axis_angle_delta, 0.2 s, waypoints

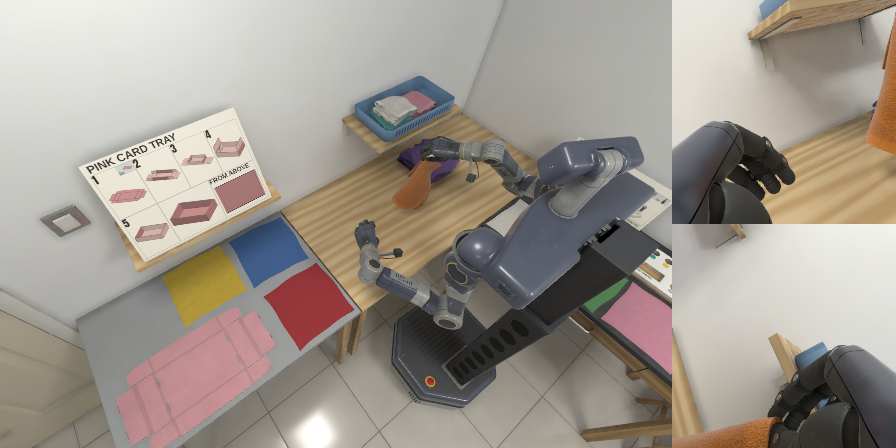R 502 -66 340, 57 3 -82, 61 65 45, 0, tips 15 43 123, 21 57 125, 4 56 124, -12 52 122, -28 55 109. L 439 207 144, 31 -57 -76, -84 20 -50, 35, tips 15 -22 124, 21 -72 125, 4 -72 125, -13 -73 122, -28 -75 109. Base. Camera -64 766 1225, 47 -35 -81, -57 -82 2

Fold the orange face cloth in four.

right position: 0.0 0.0 0.0; rotation: -0.07 -0.08 0.99 6.0; thumb: 0.1 1.0 -0.5; index: -0.1 -0.7 -0.3; middle: 0.0 -0.1 -0.1; ring: 0.0 0.0 0.0; little: 0.0 0.0 0.0
left position: 0.6 -1.6 0.8; rotation: -0.81 0.52 0.27 5.7; gripper: 3.5; thumb: 0.0 0.0 0.0; index: 0.0 0.0 0.0; middle: 0.0 0.0 0.0; ring: 0.0 0.0 0.0; little: 0.1 0.0 0.0
base: 0.0 0.0 0.0
